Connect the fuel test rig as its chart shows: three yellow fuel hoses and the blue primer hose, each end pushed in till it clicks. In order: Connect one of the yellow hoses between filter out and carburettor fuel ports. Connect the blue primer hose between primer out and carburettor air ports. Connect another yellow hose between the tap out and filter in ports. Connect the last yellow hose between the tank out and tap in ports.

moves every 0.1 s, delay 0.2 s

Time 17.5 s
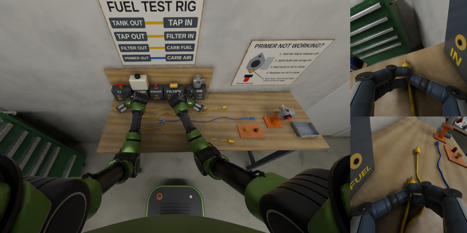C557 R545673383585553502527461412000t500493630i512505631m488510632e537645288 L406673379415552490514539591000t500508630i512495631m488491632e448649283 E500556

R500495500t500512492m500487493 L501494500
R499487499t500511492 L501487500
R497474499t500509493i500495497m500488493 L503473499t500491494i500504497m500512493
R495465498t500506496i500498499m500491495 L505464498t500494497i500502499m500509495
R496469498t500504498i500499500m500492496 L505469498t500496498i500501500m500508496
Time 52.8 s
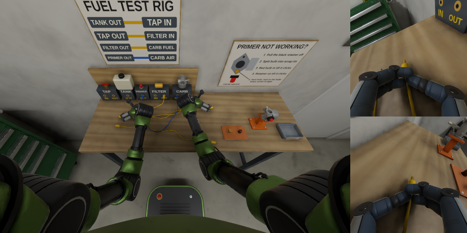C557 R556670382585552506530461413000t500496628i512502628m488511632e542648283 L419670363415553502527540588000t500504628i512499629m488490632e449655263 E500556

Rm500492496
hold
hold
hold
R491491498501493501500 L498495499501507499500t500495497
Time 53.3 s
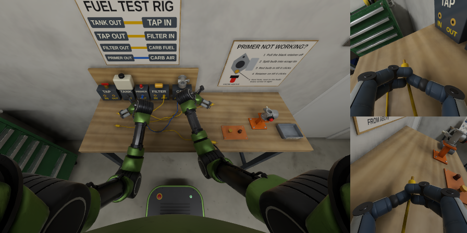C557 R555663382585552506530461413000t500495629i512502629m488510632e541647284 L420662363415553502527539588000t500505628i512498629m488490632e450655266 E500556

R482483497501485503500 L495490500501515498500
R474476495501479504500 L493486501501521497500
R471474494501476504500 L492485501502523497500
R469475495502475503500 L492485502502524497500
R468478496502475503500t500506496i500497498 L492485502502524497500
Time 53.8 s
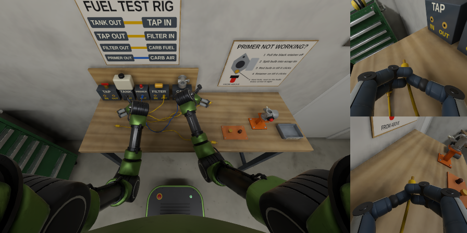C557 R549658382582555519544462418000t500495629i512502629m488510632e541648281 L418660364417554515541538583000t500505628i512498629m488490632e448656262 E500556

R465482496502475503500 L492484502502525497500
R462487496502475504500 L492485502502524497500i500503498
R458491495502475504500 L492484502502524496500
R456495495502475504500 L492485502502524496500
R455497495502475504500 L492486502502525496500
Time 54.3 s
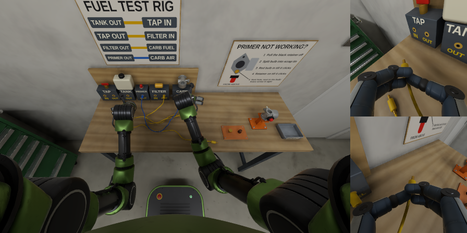C557 R535650381568557546571467438000t500495629i512502629m488510632e542651275 L415654366430557542567534566000t500505628i512498629m488490632e446657255 E500556

R454499496502475504500 L491489503502525497500
R454500496501475504500t500507495i500496498m500491495 L490491504502525497500
R454499496502475503500t500506496i500497498m500492495 L489494504502524497500
R454500496501475503500m500491495 L489496504502524497500
R455500496502475504500m500492496 L489498504502524497500
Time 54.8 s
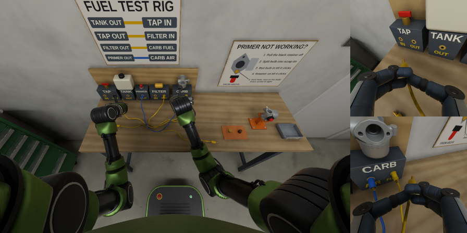C557 R516650380545559567589472465000t500495629i512502629m488510632e543653270 L412650368451559564587529540000t500505628i512498629m488490632e443657253 E500556

R454499496502475504500 L489498505502524496500
R455499496502475504500t500507495i500496498m500491495 L488499505502524496500
R454499496502475504500t500506496i500497498 L488498505502524496500
R454500497501475504500i500498499m500492496 L488499505502525497500
R453503497501477504500 L487501506502525497500
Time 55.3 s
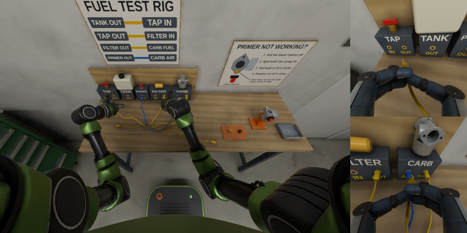C557 R497650379517558579597476496000t500495628i512502629m488510632e543654268 L408650370477559578597524511000t500505628i512498629m488490632e439656258 E500556

R451507497501479504500t500507496i500497498m500491495 L485505508502524497500
R450513498501485503500t500506496 L482512511502519497500
R450518499m500492495 L480518515501513498500
R457522503 L481524518
R466524506 L484527519
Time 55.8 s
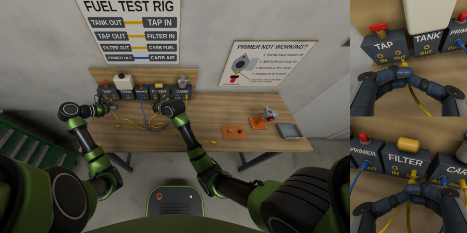C557 R477653378492557581595480523000t500495629i512502629m488510632e541653270 L403652374505557582596520481000t500505628i512498629m488490632e430653266 E500556

R480522508t500507496m500491495 L489525517
R489518509t500508494i500495497m500490494 L494520514
R497512507t500508495i500496498 L498512509t500493496i500504498m500509495
Rt500506497i500498499m500492496 Lt500495497i500503499m500508496
hold
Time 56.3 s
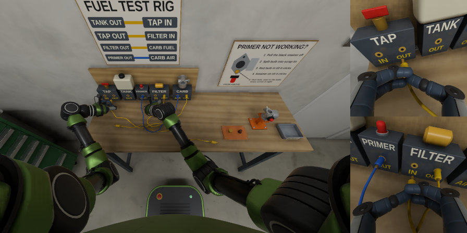C557 R466661381491557581595481524000t500495628i512502629m488510632e536651272 L398662381509557582595519477000t500505628i512498629m488490632e425651272 E500556

hold
Rt500506496i500497498 L501499499i500503498
hold
R501498500 L501499500
R501497506501500500500 L501497506499501500500
R500496513503501500500 L502494513498503500500
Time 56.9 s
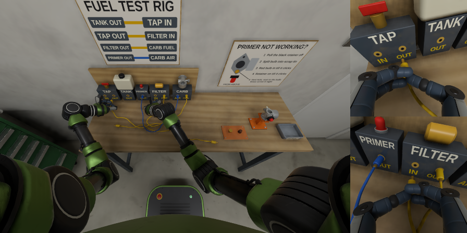C557 R466662382490557581595481525000t500496629i512502629m488510632e536651273 L398663382508557582595519477000t500505629i512498630m488490632e425650272 E500556

R500496518504501500500 L502493518497504500500
R500496520504501500500 L502494519496504500500
R501499516 L502497515
R501501511 L501501510
R501503507 L501503506
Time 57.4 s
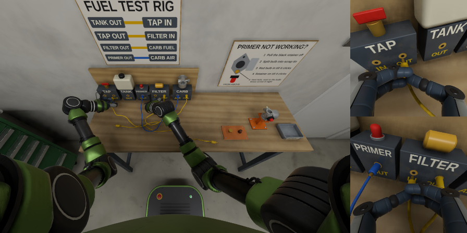C557 R466661388491554583595480523000t500496629i512502629m488510632e535649275 L398661387511559580594518473000t500505629i512498630m488490632e422648277 E500556

R502503505 L500503505
R501501506 L501501505
R501499506 L501499506
Rm500491495
Rt500508494i500495497m500490494 Lt500493496i500504498m500509495
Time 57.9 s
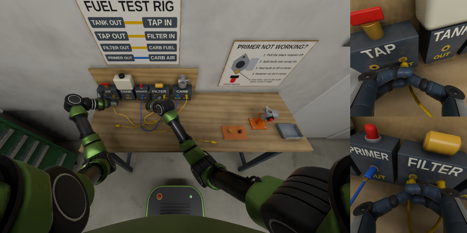C557 R466662391491554584595480523000t500496629i512502629m488510632e534648278 L398663390512560579594518472000t500505629i512498630m488490632e421646281 E500556

Rt500509494i500494497m500489494 Lt500491494i500505496m500510494
Rt500511493i500494496m500487493 Lt500490493i500506496m500511493
Rt500512491i500493495m500486492 Lt500489492i500507495m500512492
Rt500513490i500492495m500485491 Lt500488491i500507495m500513492
R501499503t500515488i500491494m500483490 Lt500485489i500509494m500516490
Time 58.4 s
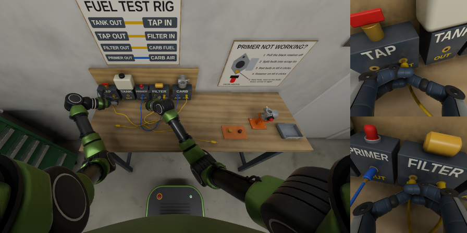C557 R466662392491554584595480523000t500496628i512501629m488510632e534648279 L398662391512560579594518472000t500505628i512499629m488490632e421646282 E500556

R501499506t500516486i500490493m500482488 L501499505t500484487i500510493m500517489
R501499509t500517486 L501499508t500483487i500510493
R501499511 L501500511
R501499512 L501500512m500518489
R501500514 L501500514
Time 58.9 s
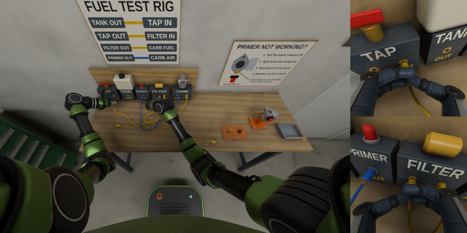C557 R466662393491554584595480523000t500496628i512499628m488511632e533648280 L398663392512561579594518472000t500505628i512501628m488490632e420645283 E500556

R501501515 L501500515
L501501514
hold
R502500507 L501500507
R502500503 L501500504
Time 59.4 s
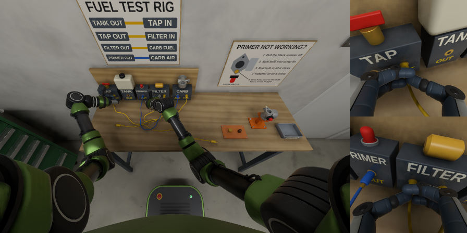C556 R466662396491554584595480523000t500496627i512499628m488511631e533647283 L398662395512561579594518472000t500505627i512501628m488490632e420644286 E500556

R502499500 L501499500
R502499497 L501499497
R502499496 L501499497
hold
hold
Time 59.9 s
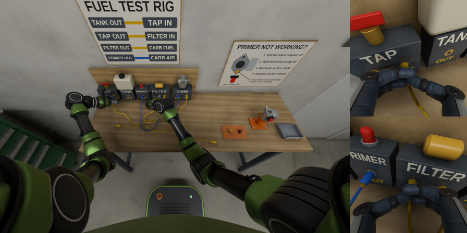C557 R466662394491554584595480523000t500496627i512499628m488511631e533647280 L398662393512560579594518472000t500505628i512501628m488490632e420645283 E500556

hold
Rt500516488m500481489 Lt500484487m500518489
Rt500509492i500498497m500487492 Lt500491492i500502497m500512492
Rt500495499i500510502m500499497 Lt500504498i500490501m500500496
Rt500485502i500516503m500507499 Lt500514501i500484502m500492498
Rt500483502i500517503m500509499 Lt500516502i500483502m500490499
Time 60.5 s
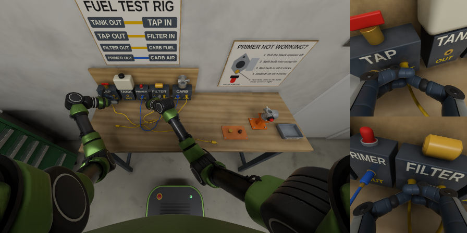C557 R466662393491554584595480523000t500496628i512501628m488511632e533647279 L398662392512560579594518472000t500505628i512500628m488490632e420645282 E500556

Rt500488502 Lt500512503i500487502m500491501
Lt500505501i500493501m500496501
hold
hold
R501496497 L501497497
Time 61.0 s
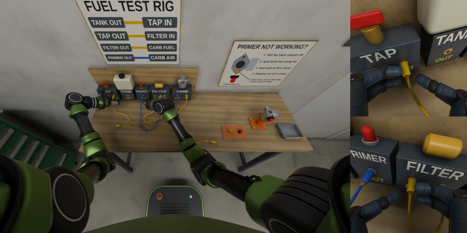C557 R466662393491554584595480523022t500480629i512518631m488519630e534648279 L398662392512560579594518472022t500520629i512481630m488481630e420645282 E500556

R501493493 L501494494
R503488486 L502490490
R506483479500501500500 L503486485
R514480470500504500500 L509483478500497501500
R524479463500509499500 L515481471500492501500
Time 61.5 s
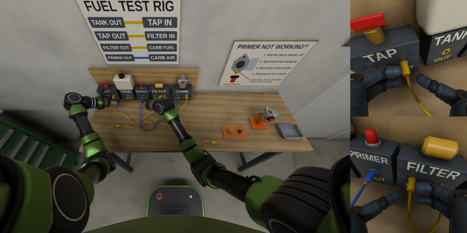C557 R466660391491554584595480523022t500479629i512519631m488519630e534648278 L398661391512560579594518472022t500520629i512481630m488481631e421645281 E500556

R535480458499513499500 L524480466500487502500
R544483457499517498500 L532480463499482503500
R552487459498521498500 L536483465499480503500
R557491462498524497500 L536487469499478504500
R559493465497526497500 L535491474500477504500
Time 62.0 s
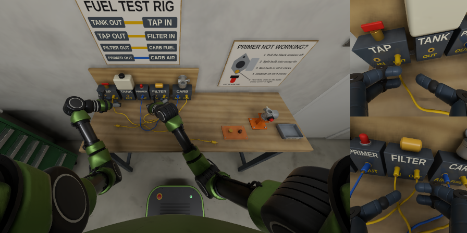C557 R478653377504554584597479510022t500479629i512519631m488519630e539653268 L405654379499561579597521486022t500520629i512481630m488481631e428651272 E500556

R561494466497526497500 L534493477500477504500
R561494467498527497500 L533493479500477503500
R562495467498527497500 L533493479500478503500
R561495467498527497500 L533493480500478504500
R561495467498527497500 L534494480500478504500
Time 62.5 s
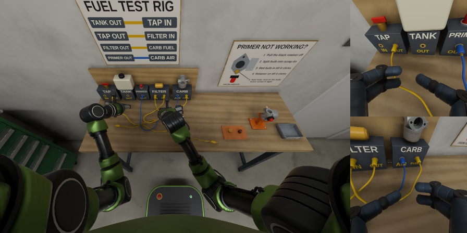C557 R501650363533557576594475478023t500479629i512519631m488519630e545656258 L418651370471561574595526516022t500520629i512481630m488481631e440657258 E500556

R561495467497527497500 L533494481499477504500
R562495467497527497500 L533495481499477504500
R562495467497527497500 L533494481500477504500
R562495468498526496500 L533494481500477504500
R562495468498526496500 L533494480500477504500
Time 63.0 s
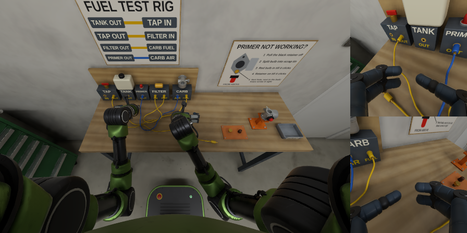C557 R526648350558557557580471448023t500479629i512519631m488519630e550657251 L430649363447560560584531544022t500520629i512481630m488481631e446658250 E500556

R561495468497526496500 L532494481500477504500
R562495468497527497500 L532495481499477504500
R561495468497527497500 L532494482499477503500
R562495468497527497500 L532494482499477503500
R562495468498527497500 L532494481500477504500
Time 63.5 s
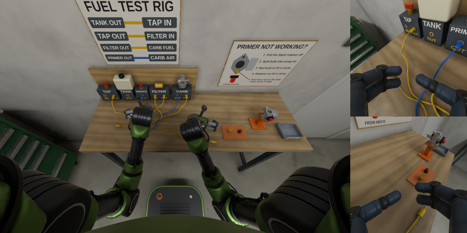C557 R551647338576556532556466425023t500479629i512519631m488519630e555658246 L442647355428557540565536567022t500520629i512481630m488481631e449657252 E500556

R562495468497527496500 L532495481500477504500
R559496469498525496500 L530495482499478504500
R543497477498518497500 L522496487500484502500
R525498486 L512497492
hold
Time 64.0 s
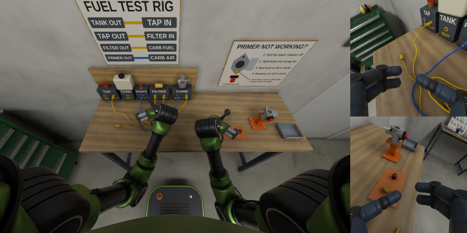C557 R575645325584554501525462411023t500479629i512519631m488519630e556658243 L454645348417553515540539583022t500520629i512481630m488481631e456656261 E500556

hold
hold
hold
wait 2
B500504500
B501515500
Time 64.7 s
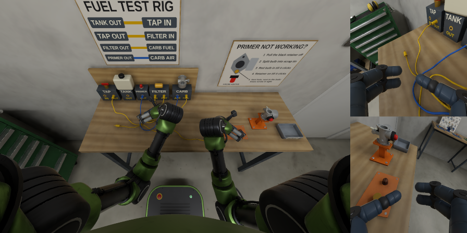C557 R579645323585553496520461410023t500479629i512519631m488519630e557658242 L456645346416553511535539585022t500520629i512481630m488481631e458655263 E500556

B501531500
B501546500
B502555501
B502556501
B502551501
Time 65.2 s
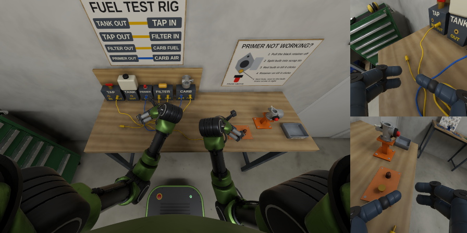C557 R577645323585553496520461410023t500479629i512519631m488519630e554658242 L454644346416552511535539585022t500520629i512481630m488481631e456655263 E500556

B501539501
L506498499500500501500 B501524500
hold
hold
hold
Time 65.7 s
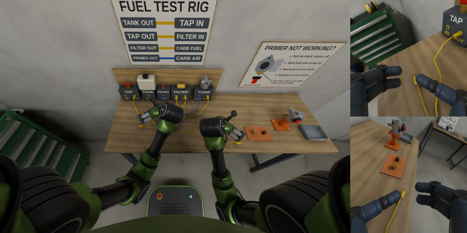C557 R580644322585552496520461410023t500479629i512519631m488519630e559658242 L457645346416553511536539585022t500520629i512481630m488481631e461655263 E500556

hold
hold
hold
hold
hold
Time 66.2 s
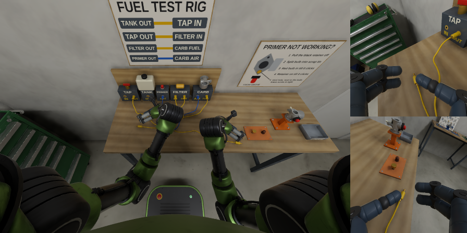C557 R579645323585553496520461410023t500479629i512519631m488519630e556658242 L456644346416553511535539585022t500520629i512481630m488481631e458655263 E500556

hold
R501517499500504500500 L502516498
R501534498500508500500 L503533496
R502546498500511500500 L504546495
R502548497500512500500 L503547495
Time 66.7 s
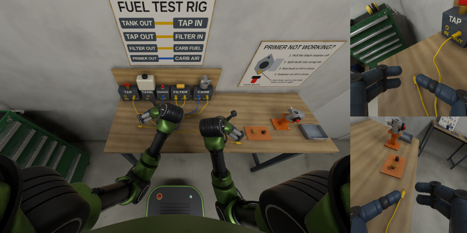C557 R579645323585553495519461410023t500479629i512519631m488519630e556658242 L456645346416553511535539585022t500520629i512481630m488481631e458655263 E500556

R503541497501510500500 L502541496
R503533497 L500533497
R503521498 L500521498
R501511498500501501500
R500504499
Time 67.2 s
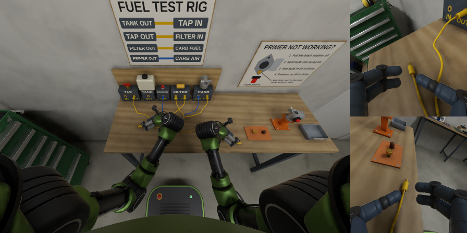C557 R580662322584552483506461408023t500479629i512519631m488519630e558658238 L457662345415552511535539585022t500520629i512481630m488481631e455656256 E500556

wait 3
R500499499
hold
L499499499
R499499499 L498499499
hold
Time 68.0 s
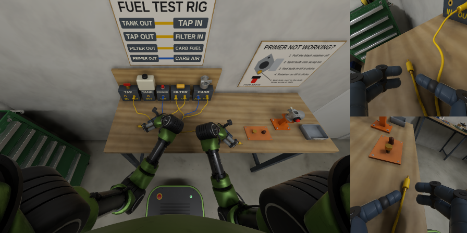C557 R580665322583553483506461408023t500479629i512519631m488519630e558658237 L457665345416553511535539585022t500520629i512481630m488481631e454657255 E500556

hold
hold
hold
R505504499500501499500 L494505500500496500500
R510509498500502499500 L489510501500493500500
R514513498500503499500 L485514502499492500500
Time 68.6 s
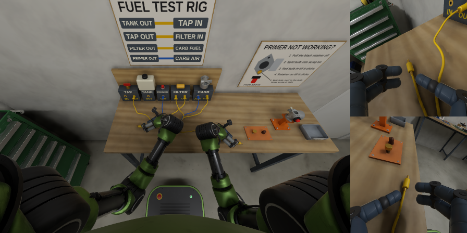C557 R580665322583553483506461408023t500479629i512519631m488519630e558658237 L457665345416553511535539585022t500520629i512481630m488481631e454657255 E500556

R513514498500503500500 L486514502499493500500
R511513498 L488513502500495500500
R509511498 L490512501
R507510498 L492511500
R506509498 L494509499
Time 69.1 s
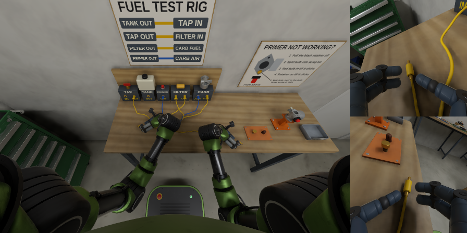C557 R585670321583553480502461408023t500479629i512519631m488519630e558658236 L452670346415553503527540588022t500520629i512481630m488481631e454657256 E500556

L496506499
hold
Rt500500501
L498502500
Lt500500501
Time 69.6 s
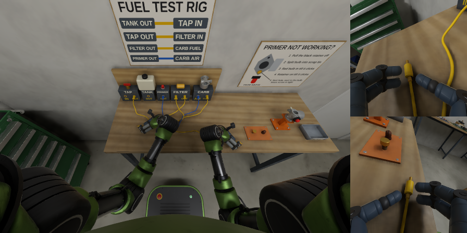C557 R587673321583553480503461408021t500481628i512519631m488519630e558657235 L451672346415553503527539588022t500520629i512481630m488481631e453657256 E500556

hold
Rt500503501i500496499m500496500 Lt500497501i500504500m500504500
R500502499t500504501i500495500m500495500 L498502499t500496501i500505500m500505500
Rt500504501i500495500m500495500 L498503499t500496500m500505500
Rt500504501i500495500m500495500 Lt500495500i500505500m500505500
Rt500504501i500495500m500495500 Lt500495500i500505500m500505500
Rt500504501i500495500m500495500 Lt500495500i500505500m500505500
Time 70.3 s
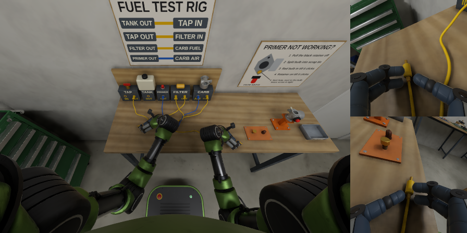C557 R587673321583553480503461408011t500486629i512514631m488515630e558657234 L450673346415553503527538588013t500516629i512485630m488485631e452657255 E500556

Rt500505500i500495500m500495500 Lt500495500i500505500m500505500
Rt500505500i500495500m500495500 Lt500495500i500505500m500505500
Rt500504500i500495500m500495500 Lt500495500i500505500m500505500
Rt500501500m500497500 Lt500495500i500505500m500505500
R500501500t500505497i500497498m500495498 Lt500501500i500505500m500501500
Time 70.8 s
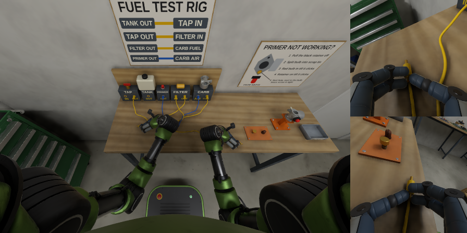C557 R587673321583553480502461408000t500493630i512507631m488510631e558657235 L450673346415553503527538588000t500509629i512493631m488491631e453657256 E500556

Rt500510493i500494496m500491495 Li500505500m500500499
R500499500t500513490i500491494m500488493 L498500499t500496498i500501499m500504498
R500494499 L499495499t500491495i500504497m500507497
R499487499m500487493 L500488499t500487491i500507494m500511494
R497474500t500509494i500495497m500488494 L502475498t500487491m500512493
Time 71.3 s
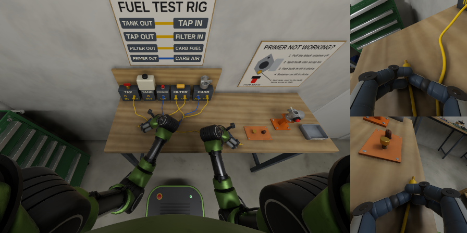C557 R587673321582553480503460408000t500496628i512502629m488511631e558657235 L450673346415553503527539588000t500508629i512498630m488491631e453657256 E500556

R494465500t500506497i500498499m500491496 L504465498t500492495i500504497m500510495
R495470500t500504498i500499500m500493497 L504470498t500495497i500501499m500507496
Rm500493496 L503481499
Rt500505497m500493496
R499497499
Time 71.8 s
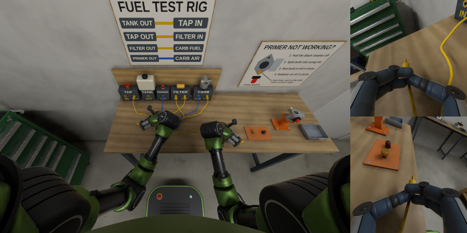C557 R585663321582553480503461408000t500495628i512502629m488510632e558658237 L451664346415553503527539588000t500506628i512499629m488491632e454656258 E500556

hold
hold
R488489503501493500500 L497496501500506499500
R476478508502485501500i500498498m500492496 L493492503501513498500
R465470512502478502500 L490489505501519497500
R460469513502475503500 L488487506502521497500
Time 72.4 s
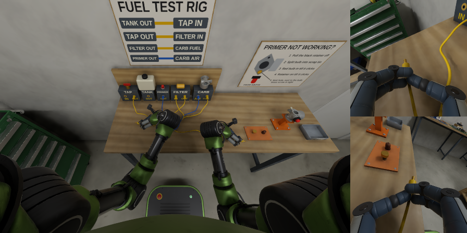C557 R585662321583553481504461408000t500495628i512503630m488510632e557658238 L452662346415553503528539588000t500506628i512498629m488491632e454656258 E500556

R456474515502475503500t500506496i500497498m500492495 L488486506502522497500
R452480517502475503500t500508495i500496498m500491495 L489486506502522497500
R447487520502475503500t500509494i500495497m500489494 L489486507502522497500
R443493522502475503500t500510493i500494496m500488493 L489487507502522497500
R441497523502475503500t500511492i500493496m500487492 L489487507502522497500
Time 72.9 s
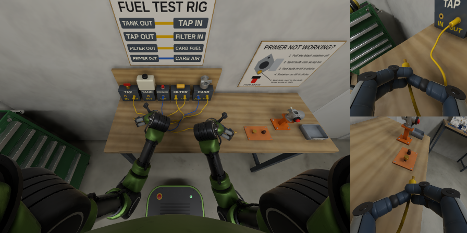C557 R569651328583555509533464413000t500495628i512503629m488510632e558658239 L448658349421556527552536577000t500506628i512498629m488491632e449657250 E500556

R440499523502475503500t500513490i500492495m500486491 L489487506502522497500
R439499524502474503500 L488487506502522497500
R439499524502474503500 L488487507502522497500
R439499524502474503500 L487489508502522497500
R440500524502474504500 L487491509502522497500
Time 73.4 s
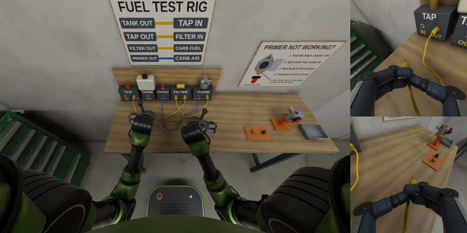C557 R546650338573558537562467429000t500496628i512501628m488510632e556658243 L444653353435558550574532559000t500506628i512498629m488491632e446658243 E500556

R440500524502474504500 L486495509502522497500
R441500524502475504500 L485496510502522497500
R440499524502475503500 L485498510502522497500
R440499524502475503500 L485498511502522497500
R440499525502474503500 L485499511502522497500
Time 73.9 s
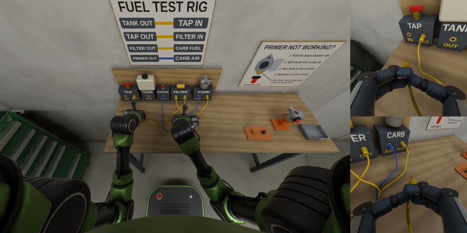C557 R521650348553559561584472454000t500496628i512501628m488511632e552658249 L439650357456559567590528534000t500506628i512498629m488491632e446658240 E500556

R441500525502474504500 L484499511502522497500
R441500525502474504500 L484499512502522497500
R441500525502474504500 L484499512502522497500
R441500525502474503500 L483500513502522497500
R442500526502474503500 L482502514502521497500
